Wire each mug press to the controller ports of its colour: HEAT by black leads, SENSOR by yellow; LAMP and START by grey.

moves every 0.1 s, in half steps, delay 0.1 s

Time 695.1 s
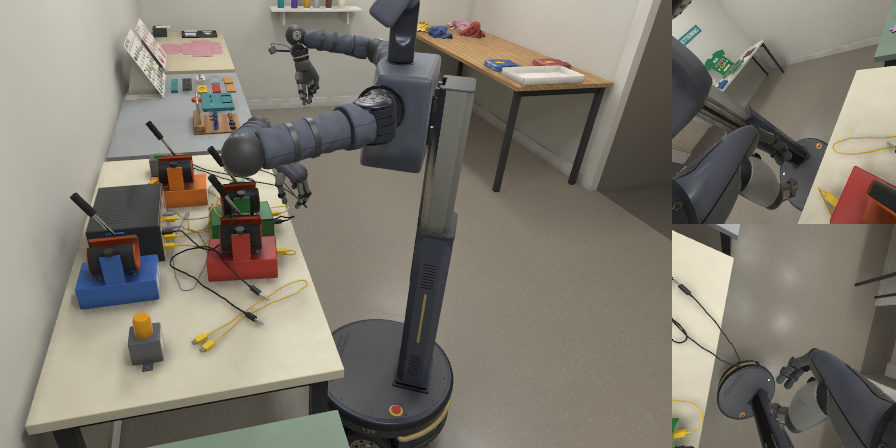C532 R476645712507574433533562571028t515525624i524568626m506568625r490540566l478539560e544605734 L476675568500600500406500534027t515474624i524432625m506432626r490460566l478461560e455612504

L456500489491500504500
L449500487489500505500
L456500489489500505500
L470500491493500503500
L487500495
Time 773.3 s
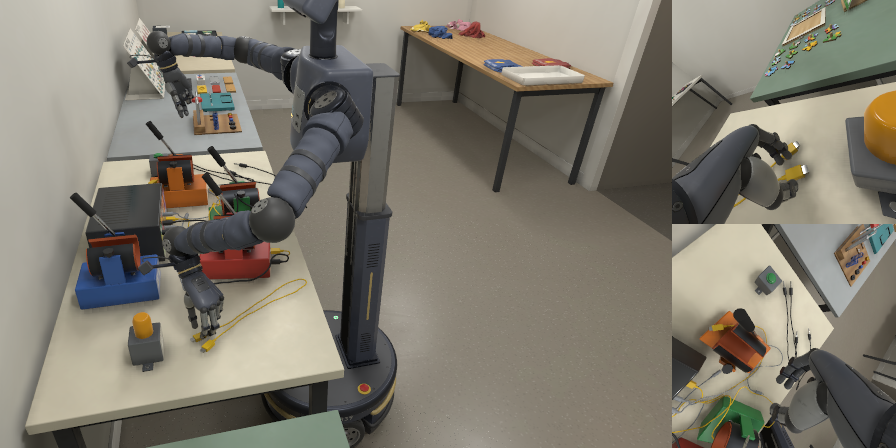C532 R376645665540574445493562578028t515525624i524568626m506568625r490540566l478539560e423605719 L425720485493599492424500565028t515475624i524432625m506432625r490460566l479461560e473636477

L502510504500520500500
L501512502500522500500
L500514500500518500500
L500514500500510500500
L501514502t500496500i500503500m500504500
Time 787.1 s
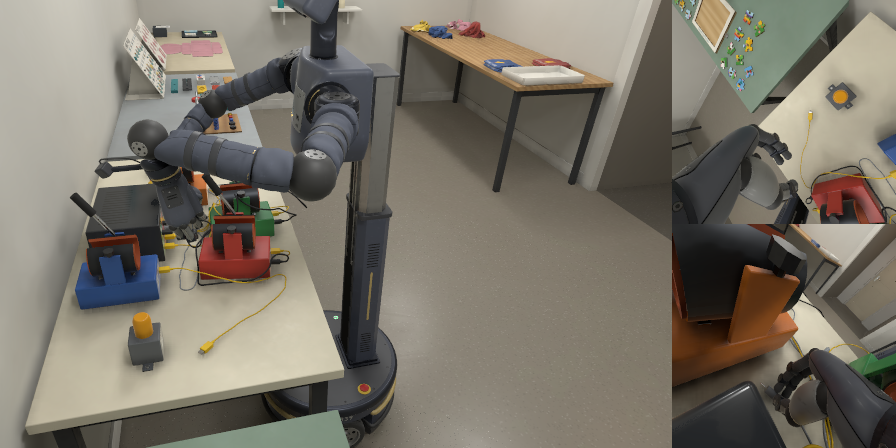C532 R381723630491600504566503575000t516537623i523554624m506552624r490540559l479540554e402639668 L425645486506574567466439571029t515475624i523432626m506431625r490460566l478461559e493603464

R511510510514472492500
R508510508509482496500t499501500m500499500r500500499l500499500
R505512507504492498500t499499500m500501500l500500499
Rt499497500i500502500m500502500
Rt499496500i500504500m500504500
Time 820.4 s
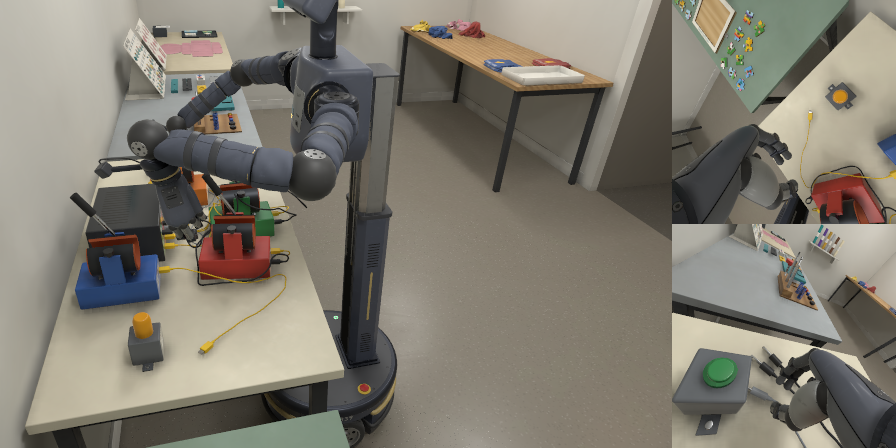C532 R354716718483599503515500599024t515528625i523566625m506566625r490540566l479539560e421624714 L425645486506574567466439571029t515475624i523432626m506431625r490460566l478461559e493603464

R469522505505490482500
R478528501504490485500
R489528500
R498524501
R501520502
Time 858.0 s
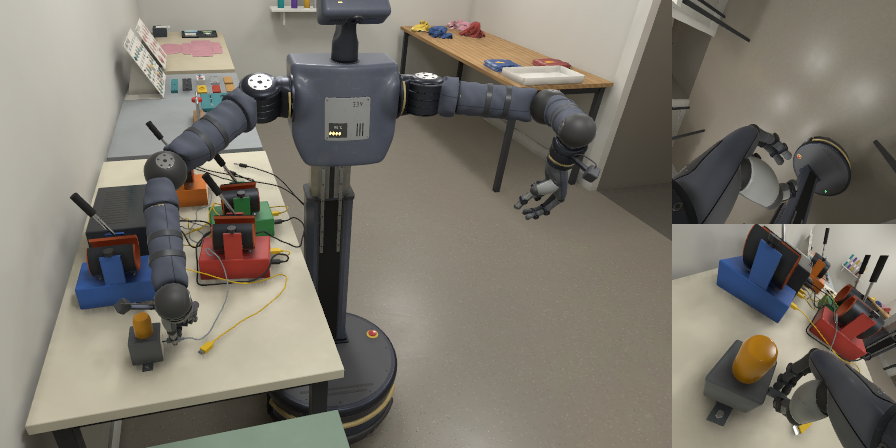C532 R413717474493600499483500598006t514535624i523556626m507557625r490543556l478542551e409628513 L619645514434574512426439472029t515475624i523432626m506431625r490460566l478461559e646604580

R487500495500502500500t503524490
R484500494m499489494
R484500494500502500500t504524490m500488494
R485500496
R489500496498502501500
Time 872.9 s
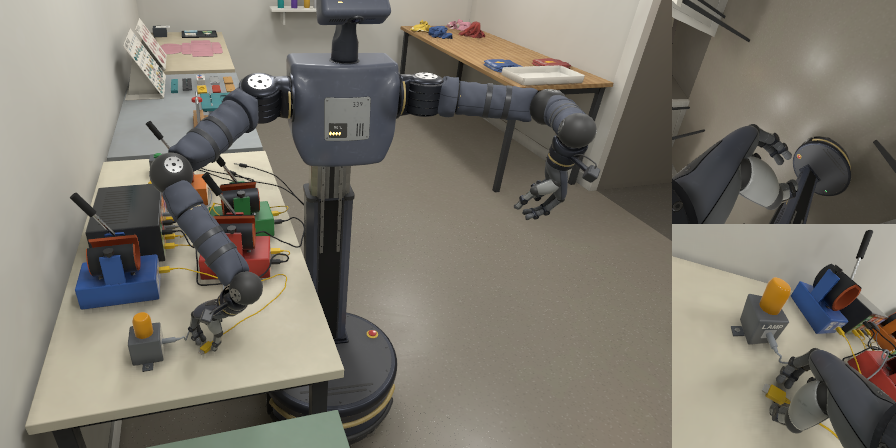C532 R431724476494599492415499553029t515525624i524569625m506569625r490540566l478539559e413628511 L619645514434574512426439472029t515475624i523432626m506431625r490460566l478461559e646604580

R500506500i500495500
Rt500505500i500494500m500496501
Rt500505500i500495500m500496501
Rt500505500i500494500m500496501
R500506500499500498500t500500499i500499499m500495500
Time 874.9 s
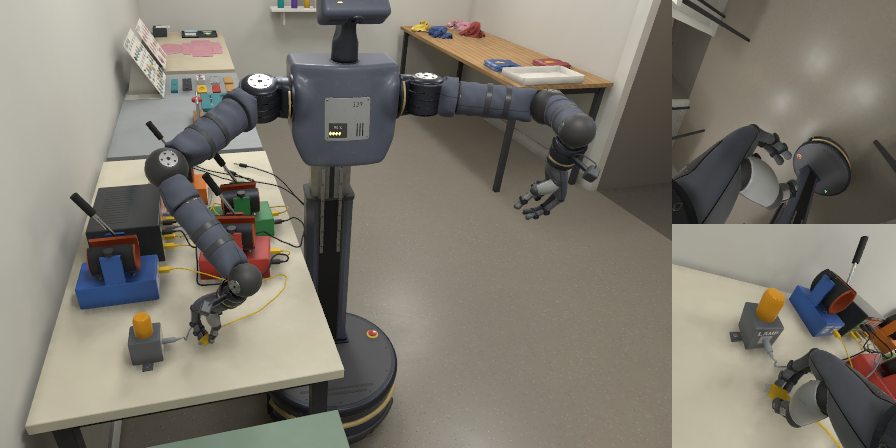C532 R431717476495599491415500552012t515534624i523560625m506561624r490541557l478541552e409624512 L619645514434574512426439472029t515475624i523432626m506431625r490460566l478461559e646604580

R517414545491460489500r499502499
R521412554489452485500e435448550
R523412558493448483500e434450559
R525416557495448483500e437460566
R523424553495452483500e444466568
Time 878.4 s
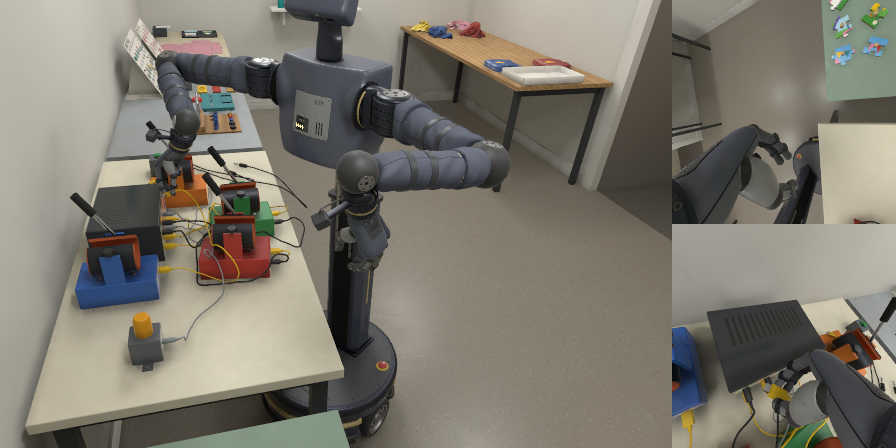C532 R384678587509595470425526560012t515534624i523560625m506561624r490543556l478542551e376605660 L508645461467574558431439539029t515475624i523432626m506431625r490460566l478461559e576604482

B500500428
L503500501 B500500432
B500500438
B500500444
L502500499 B500500450
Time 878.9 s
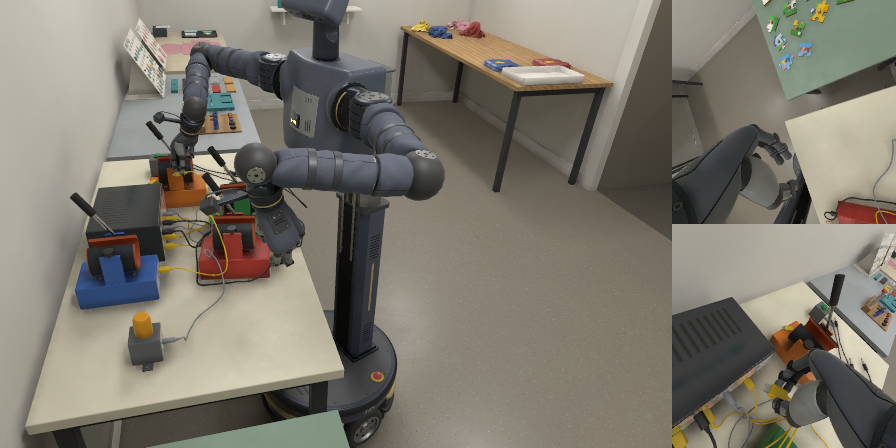C532 R384678620501595469443526578012t515534624i523560625m506561624r490543556l478542551e395605692 L470645466483574565444439555029t515475624i523432626m506431625r490460566l478461559e542604468

B500500456
R499500498 B500500463
L502500499 B500500471
B500500479
R501498497 B500500487
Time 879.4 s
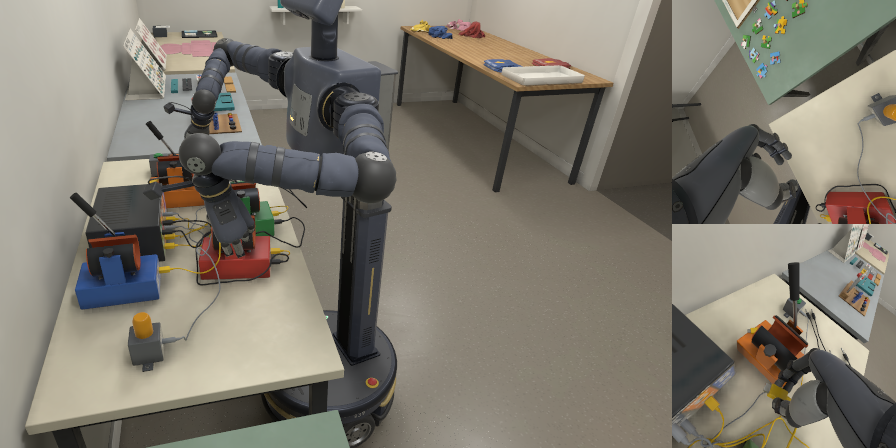C532 R387678639496595469456526586012t515534624i523560625m506561624r490543556l478542551e410605708 L449645473494574567453439564029t515475624i523432626m506431625r490460566l478461559e520604464

L504500498 B500500494
hold
hold
R500500500
hold
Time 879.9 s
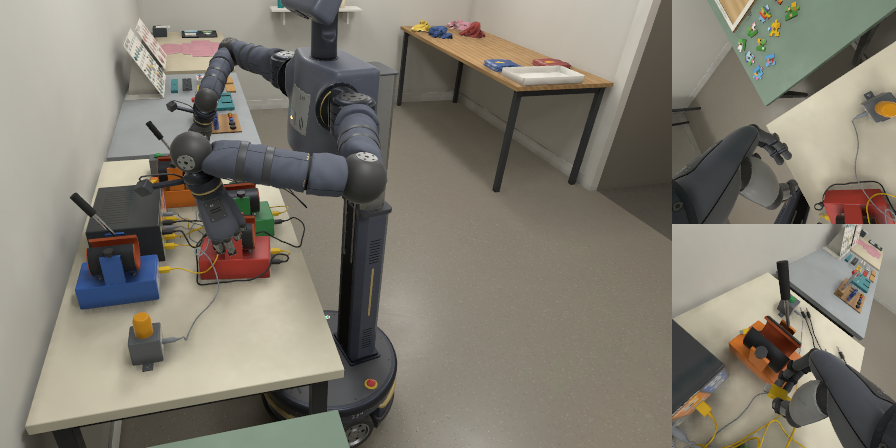C532 R388678642495595469458526587012t515534624i523560625m506561624r490543556l478542551e413605710 L446645474495574567455439565029t515475624i523432626m506431625r490460566l478461559e517604464

hold
hold
R490512487504504500500
R479526472509506500500
R470536461512508502500
R466544456514510503500
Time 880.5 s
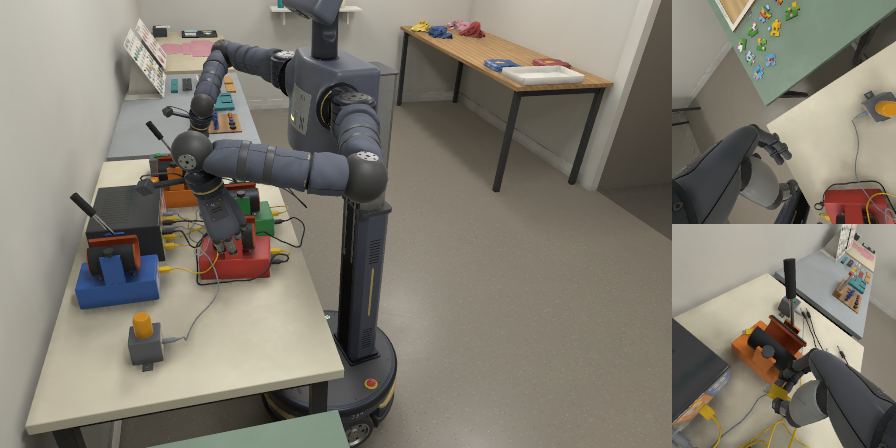C532 R385681638494596474461522589012t515534624i523560625m506561624r490543556l478542551e407606705 L447645474495574567455439565029t515475624i523432626m506431625r490460566l478461559e517604464

R468550457514512503500
R471552463514512503500
R475558472513510501500
R479562476513510501500
R484566483512510502500
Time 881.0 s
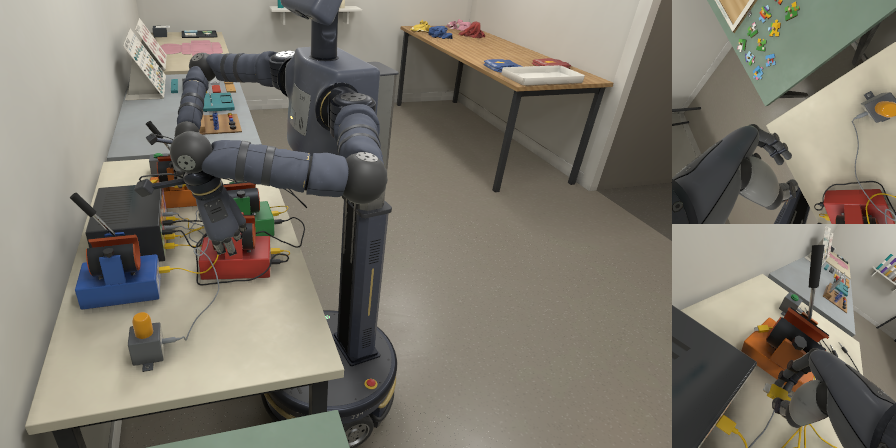C532 R377696629491599488470509595012t515534624i523560625m506561624r490543556l478542551e393613684 L446645474495574567455439565029t515475624i523432626m506431625r490460566l478461559e517604464

R486568489510508502500
R491570495509506500500e491532454
R495568498506506499500
R489552496504504500500
R485534496503502501500
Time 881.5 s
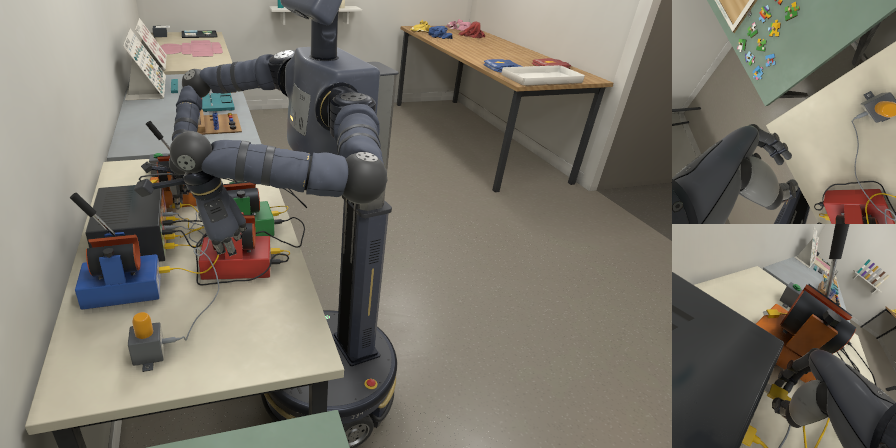C532 R374714627490599497477501597012t515534624i523560625m506561624r490543556l478542551e390623670 L446645474495574567455439565029t515475624i523432626m506431625r490460566l478461559e517604464

R488516497
hold
R500498500500500500500
hold
hold
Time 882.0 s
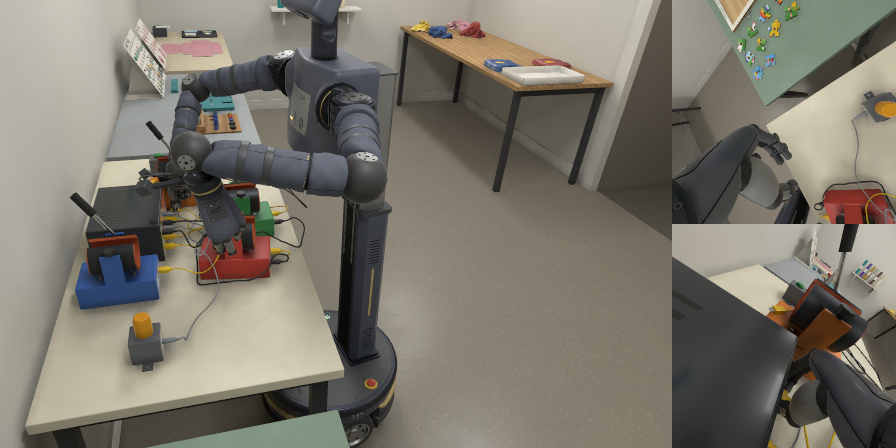C532 R372717626489599498477500597012t515534624i523560625m506561624r490543556l478542551e390625667 L446645474495574567455439565029t515475624i523432626m506431625r490460566l478461559e517604464

R497500499
R493500499
R490500498
R490500498
R489500496
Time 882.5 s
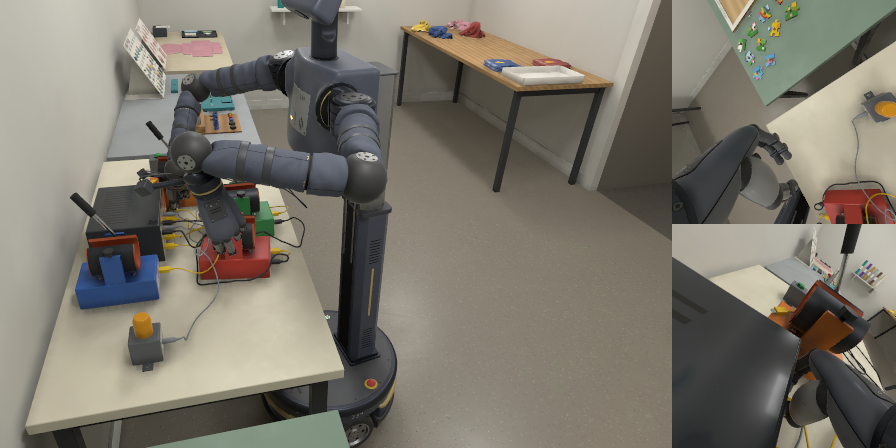C532 R371718626489599498477500597012t514534624i523560625m506561624r490543556l478542551e390625666 L446645474495574567455439565029t515475624i523432626m506431625r490460566l478461559e517604464

R486498493
R483500490
R480500489
R480500489
R477498488
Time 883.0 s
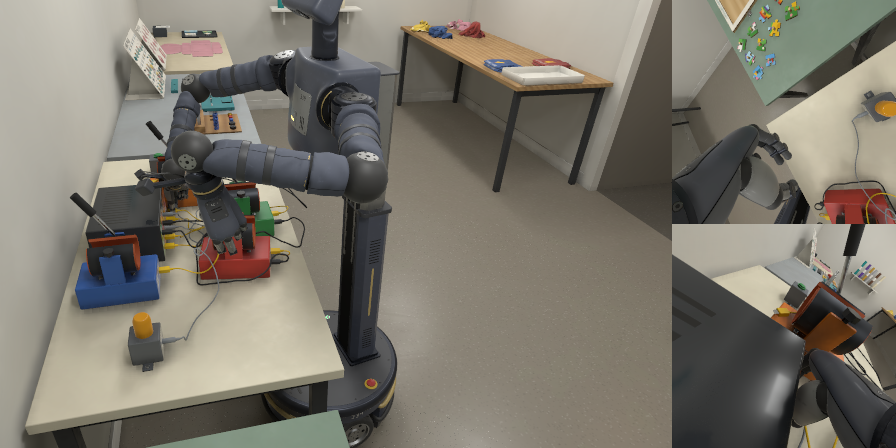C532 R369718625490599498478499597012t512534624i523560625m506562625r490543556l478542551e389626665 L447645474495574567455439565029t515475624i523432626m506431625r490460566l478461559e517604464

R475500487
R477500488
R482500488t512529488i498482493
R486500489
R495500493
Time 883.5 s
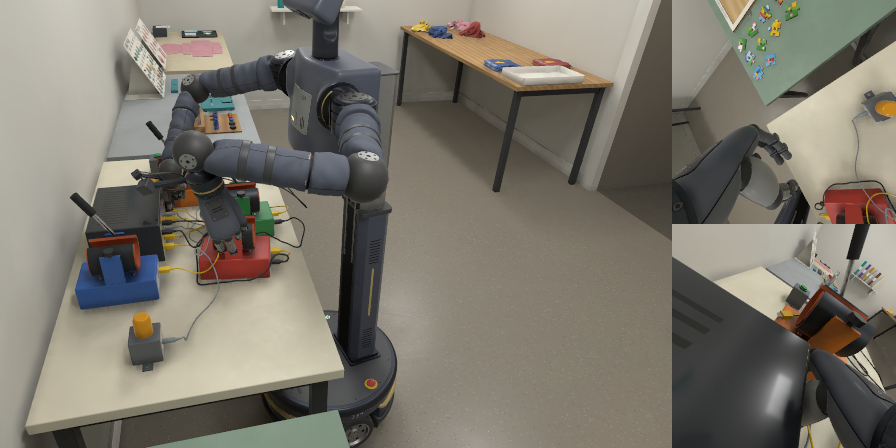C532 R367717625490599498478499598012t510535624i524560626m506562625r490543556l478542551e389626664 L447645475495574567455439565029t515475624i523432626m506431625r490460566l478461559e517604464

R503500497
R504500498
hold
Rt510529487
R502500499
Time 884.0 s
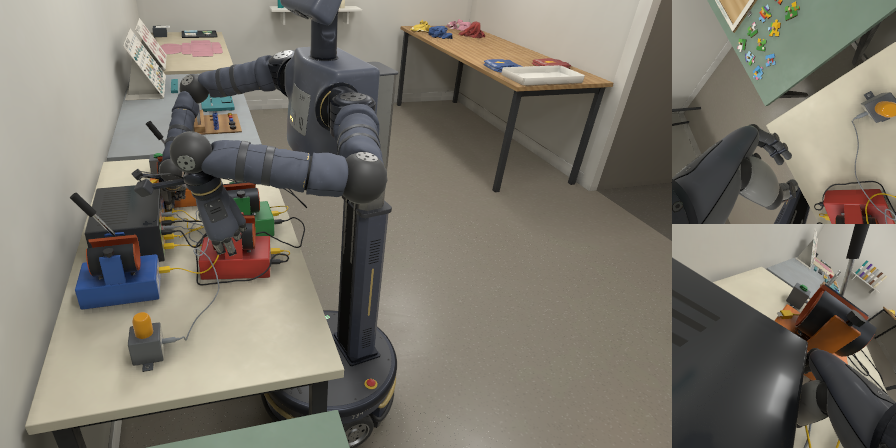C532 R367717624489599498477500597012t513534624i525560626m506562625r490543556l478542551e389625664 L446645474495574567455439565029t515475624i523432626m506431625r490460566l478461559e517604464

R500500500t507523491i496486495m499490496 L498500501
R500500504t502508498i499495499m500497499
R499500507t499499500i500501500m500501500
Rt500498500i501502500m500502500
R502500506t500498500i500504500m500504500
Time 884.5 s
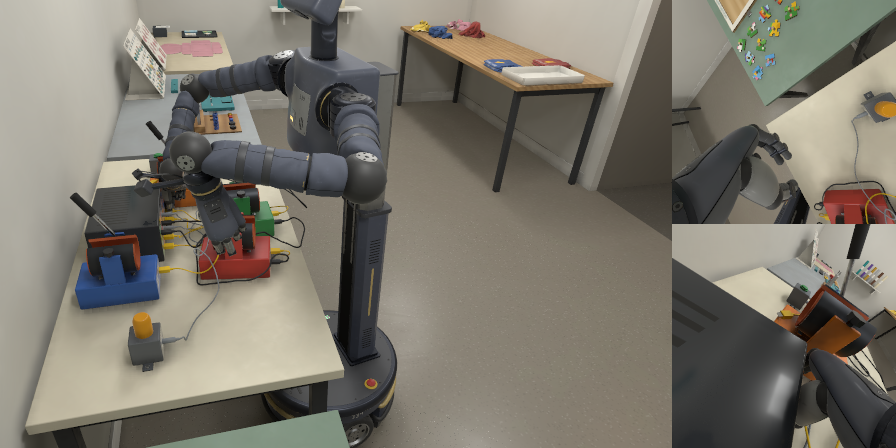C532 R367717625489599498477500597015t512531624i525561626m506562625r490543556l478542551e389625665 L446645474495574567455439565029t515475624i523432626m506431625r490460566l478461559e517604464

Rt500497500i500505500m500505500
R501498502t501494499i499507499m500506500r500498504l500498504
R499498498t502494499i499504499m500503500r500499504l500499503 L502500499
Rt502497500r500498507l501498506
Rr500500504
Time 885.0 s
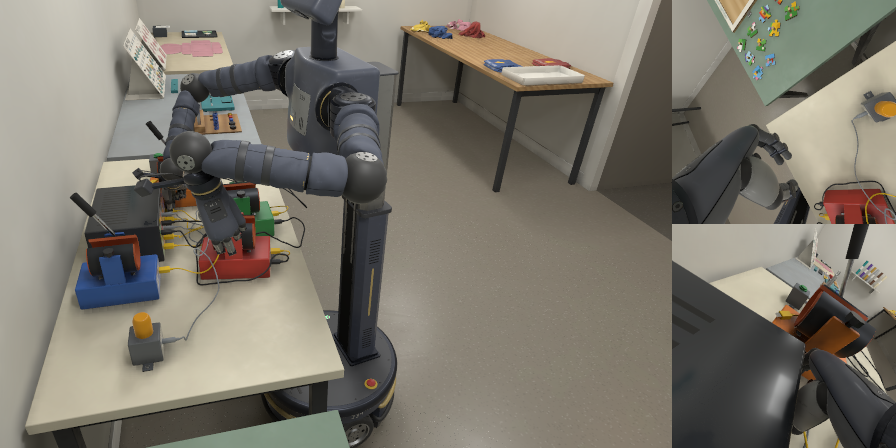C532 R367717625489599498477500597028t514525624i524568625m506569625r490542559l478540554e389625665 L446645474495574567455439565029t515475624i523432626m506431625r490460566l478461559e517604464

Rr500500504l500500503
R500498500r500499503l501499502
R503486501r500499503l500500502
R505474502500502500500
R511464504502508499500l500500501
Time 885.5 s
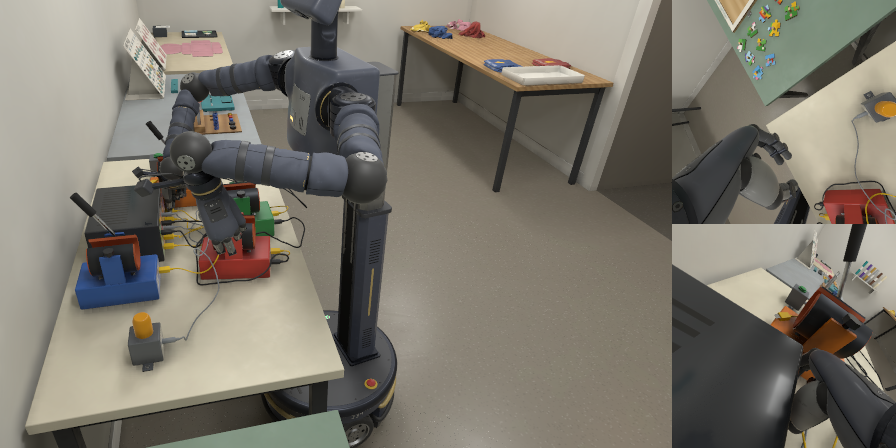C532 R368715625489599498477500597028t514525624i524568625m506569625r490540565l478539559e389625666 L446645474495574567455439565029t515475624i523432626m506431625r490460566l478461559e517604464

R516460506503514497500
R525456513503530497500
R534456522504546494500
R535456526505554491500
R534458529506560489500e497468514
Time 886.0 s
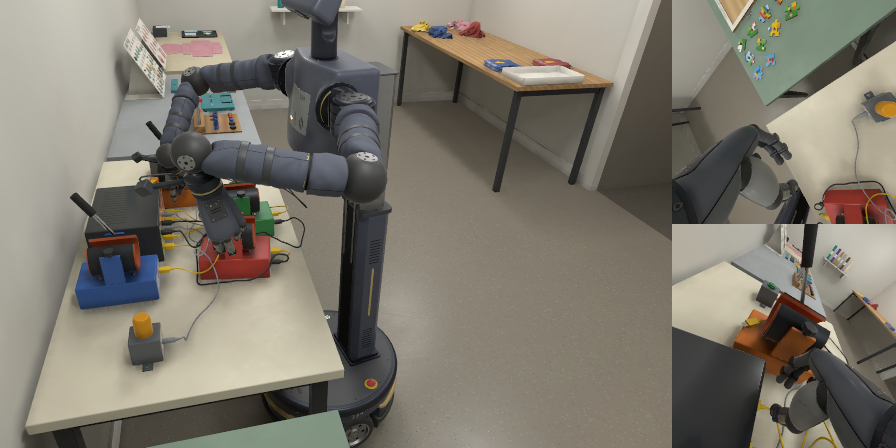C532 R375703630494600504509497600028t514525624i524568625m506569625r490540566l478539559e389620671 L446645474495574567455439565029t515475624i523432626m506431625r490460566l478461559e517604464

R531458530504562489500e495450513
R526456530504562489500e501462523
R521458532502564488500e510478539
R518458536499564487500
R513458540499562487500
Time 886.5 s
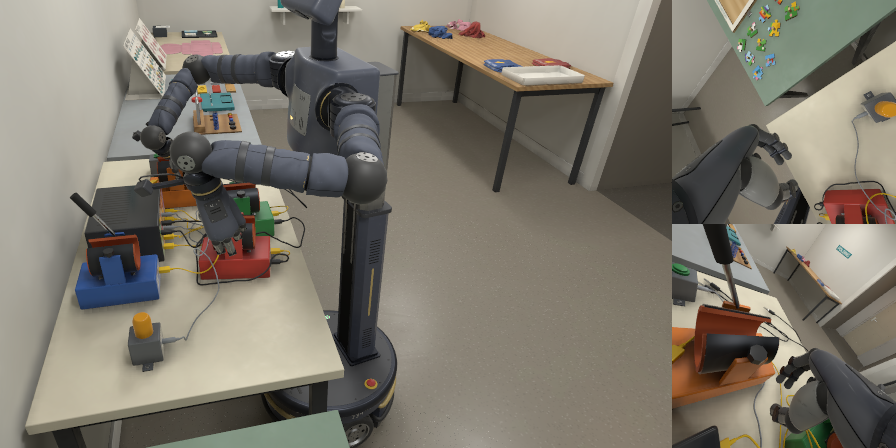C532 R382692637506600506558492581028t514525624i524568625m506569625r490540566l478539559e390613676 L446645474495574567455438565029t515475624i523432626m506431625r490460566l478461559e517604464

R508456543499562487500
R503456547497562488500
R498458551495562489500
R492462558494560492500
R487468565494560492500
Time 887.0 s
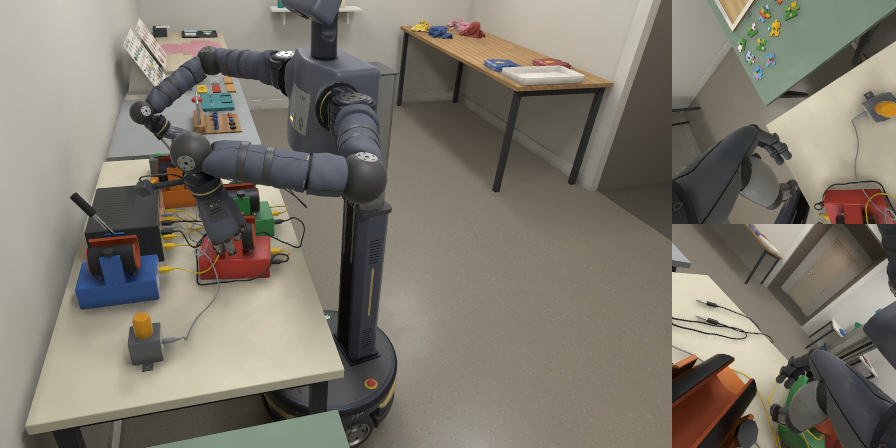C532 R383680651518598495594485532028t514525624i524568625m506569625r490540566l478539559e400609696 L446645474495574567455439565029t515475624i523432626m506431625r490460566l478461559e517604464

R480474570492562492500
R475484574492562492500
R472496577491562493500
R471506580489562496500
R470516581490560498500
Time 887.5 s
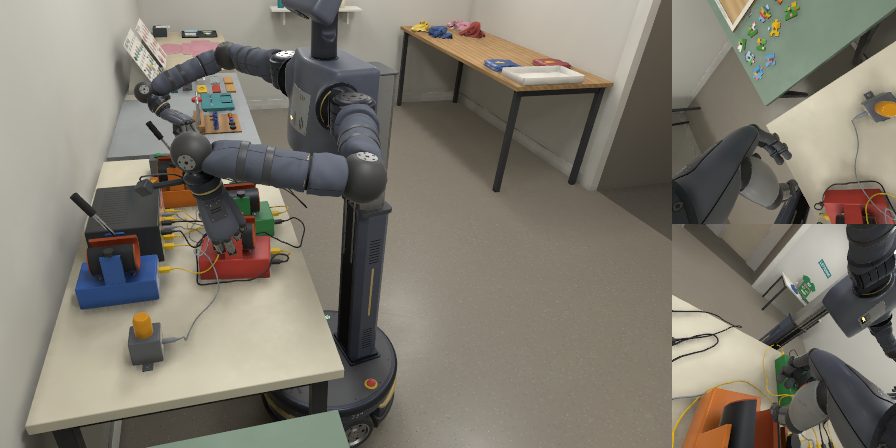C532 R376676671515596476595479476028t514525624i524568625m506569625r490540566l478539559e412608710 L446645474495574567455439565029t515475624i523432626m506431625r490460566l478461559e517604464

R468526577490560498500
R469536570488562498500
R468544562489562500500
R469552550490560502500
R473558538491560504500
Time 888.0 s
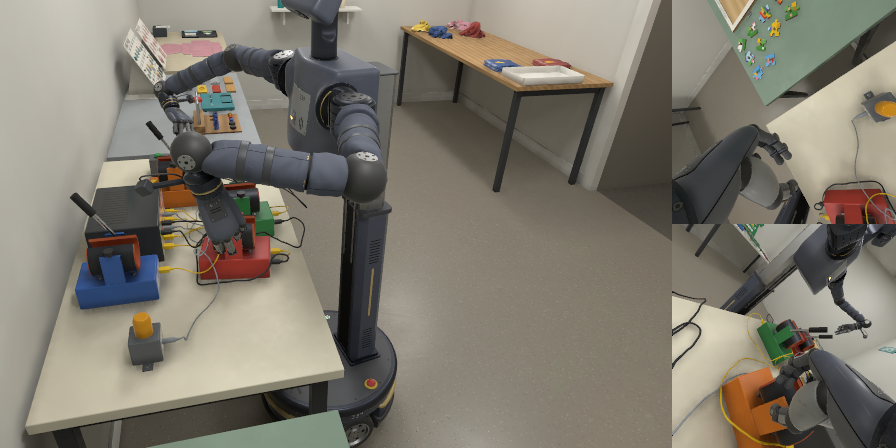C532 R368685687501593463571473434028t514525624i524568625m506569625r490540566l478539559e416611713 L446645474495574567455439565029t515475624i523432626m506431625r490460566l478461559e517604464

R477562527491558504500
R480560520492552506500
R485546511495538504500
R491530504497526503500
R496516500499514503500
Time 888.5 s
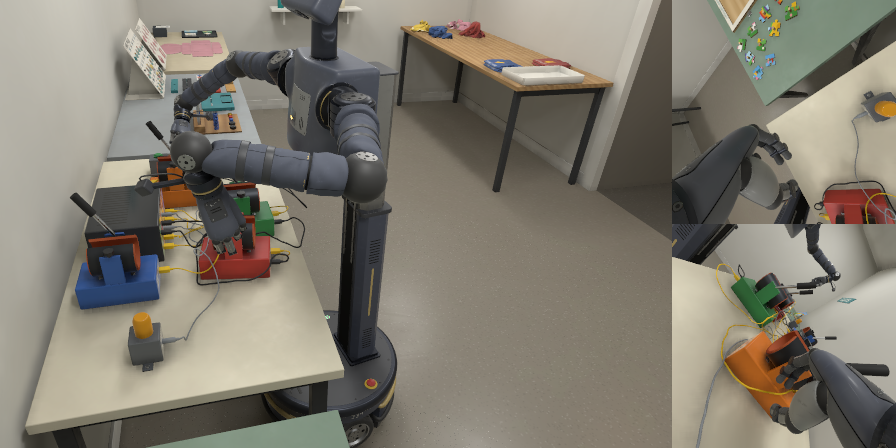C532 R361700693479590461534469411028t514525624i524568625m506569625r490540566l478539559e418617714 L446645474495574567455439565029t515475624i523432626m506431625r490460566l478461559e517604464

hold
hold
hold
hold
R506510493498500505500t501505500i500496500m500496500
R512520488496500511500
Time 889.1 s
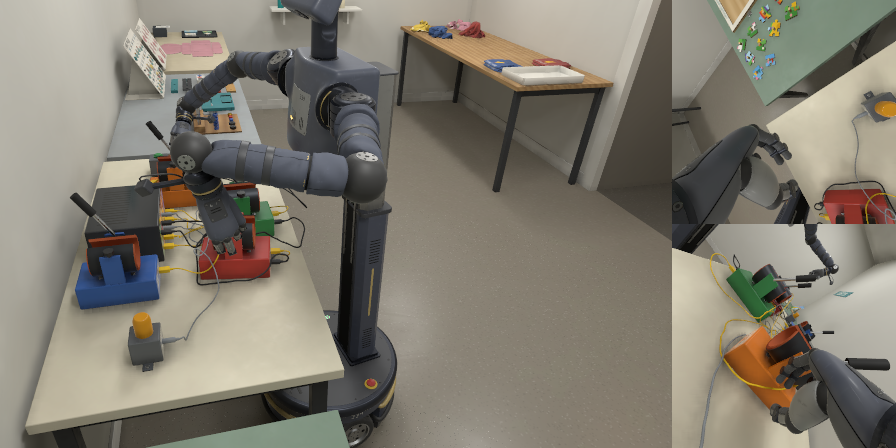C532 R362701692476589461533469411027t515526624i524568625m506568625r490540566l478539559e419617714 L446645474495574567455439565029t515475624i523432626m506431625r490460566l478461559e517604464

R518526486494500511500t500505500m500496500
R517526484495500513500t500504499i499499500
R514526483495500513500t502519494i498491498m500492497r500500498l501500498
R511526484495500513500t501505499i499498500m500498500r501500500l501500500
R506528484495500509500t502516495i499492498m499492497r500500498l500501499
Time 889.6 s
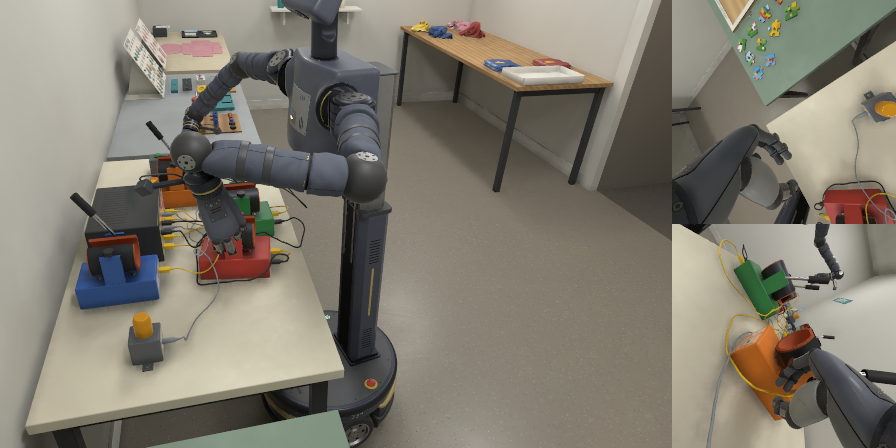C532 R365707688467584457536469412006t516539622i523560624m506560623r490540565l479539558e421618715 L446645474495574567455439565029t515475624i523432626m506431625r490460566l478461559e517604464

R500528485498500505500t499490503i501503501m500503502r500500501l500500501
R494526485i501503501
R493522488
R495512493
Rm500503501
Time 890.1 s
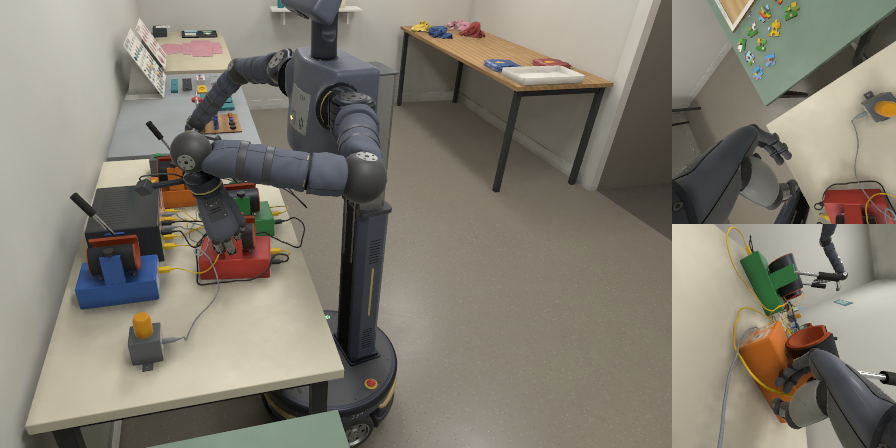C532 R364714685464582456537469413014t515532624i524562625m506561625r490540566l479539559e419623713 L446645474495574567455439565029t515475624i523432626m506431625r490460566l478461559e517604464

hold
hold
Rt500505500i500496500m500496500
R498502494
Ri500495500m500496500
R497500499t500504500i500495500m500496500
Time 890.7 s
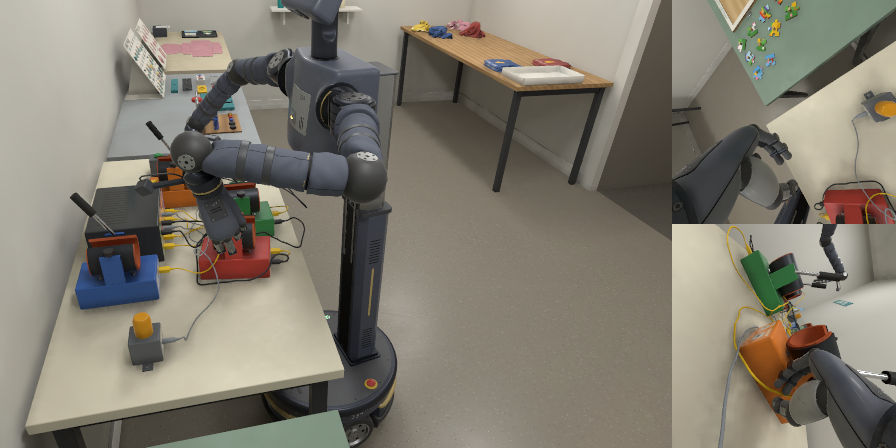C532 R364714685464582455538469413008t515535624i524559625m506557625r490540566l479539559e419623712 L446645474495574567455439565029t515475624i523432626m506431625r490460566l478461559e517604464

Rt500504500i500495500m500496500
Ri500495500m500496500
Rt500504500i500495500m500496500
Rt500504500i500495500m500496500
Rt499504500i500494499m500495500
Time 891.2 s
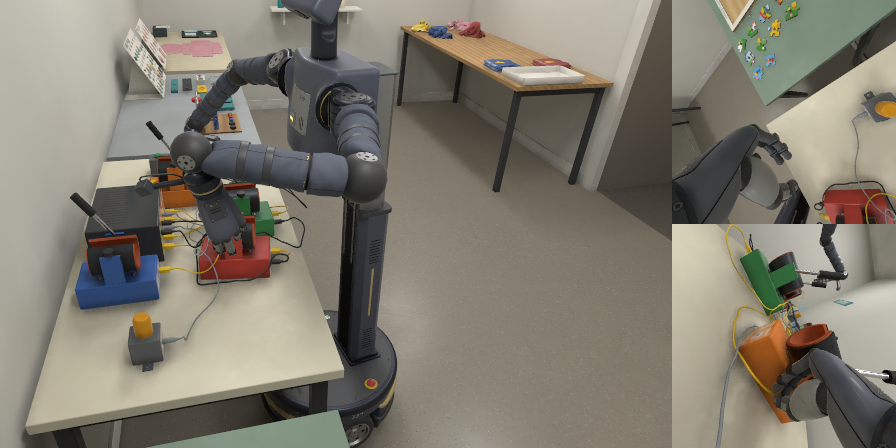C532 R364714684464582456537469413000t516541624i524552626m506551625r490540566l479539559e418623712 L446645474495574567455439565029t515475624i523432626m506431625r490460566l478461559e517604464

R501500502t499505500m500495500
R499500503t500506500
Rt500507499
R499502503t500508497i498495498m499495497
Rt501516494i497493497m499492495r500500498l500501498
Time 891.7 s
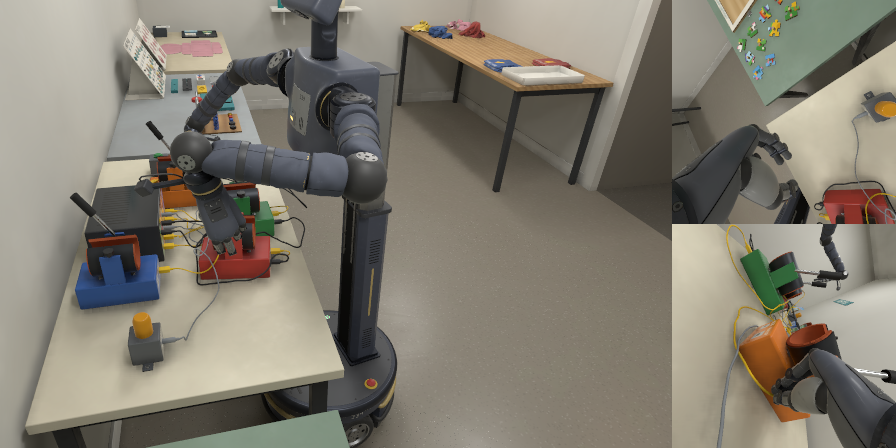C532 R364714685464582456537469412000t515542626i525549625m507550627r490540566l479539559e418624712 L446645474495574567455439565029t515475624i523432626m506431625r490460566l478461559e517604464

Rt502521492i496490496m498489494r500500497l501500497
Rt502521492l501500497
Rr500500497l501501498
Rr500500497l501500498
Rl500500498
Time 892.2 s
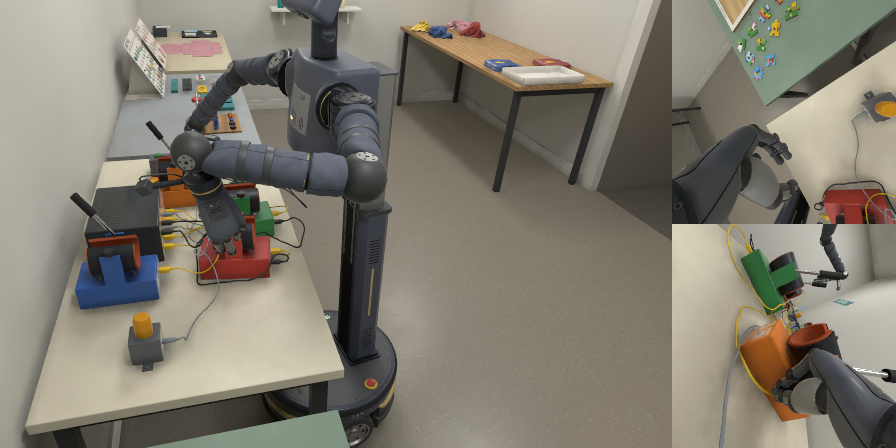C532 R364714685464582456537469412000t514545625i524548625m503547625r490540562l479540556e418624712 L446645474495574567455439565029t515475624i523432626m506431625r490460566l478461559e517604464

Rr500500497l500500498
Rl500500498
Rr500501497l500501498
Rl500501498
hold
Rr499501499l500501499
Rl500501499
Rr500501499
Rr500501499
Rr500501499
Rr500501499
hold
